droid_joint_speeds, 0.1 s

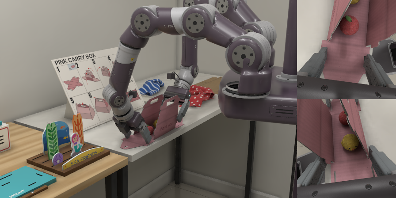R joints 30 50 28 103 79 45 -5, 381 -192 45, 22 68 -70, 96 -26 4, 92. L joints -9 60 20 80 59 42 30, 442 -1 19, -17 -56 -81, -96 29 0, 80. Torso joints 750. Base. Camera -20 1342 561, 29 -92 -27, -95 -30 0

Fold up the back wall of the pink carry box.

[0.12, 0.26, -0.08, -0.23, -0.24, 0.17, 0.14, 0.02, 0.00, 0.00, 0.00, 0.00, 0.00, 0.00, 0.00, 0.15, 0.000, 0.000, 0.000, 0.00]
